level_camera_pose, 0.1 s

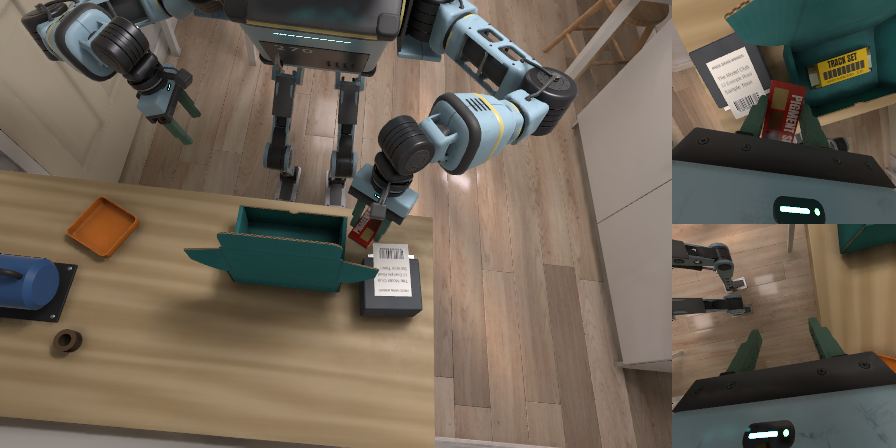R -261 753 548, 35 93 -10, -7 -8 -99, 66. L 116 728 310, -16 95 -28, -82 2 57, 43. Base. Camera 888, 7 92 40, 100 -8 0
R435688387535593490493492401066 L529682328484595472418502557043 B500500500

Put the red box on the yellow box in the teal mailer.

L521684328478594475434504575038
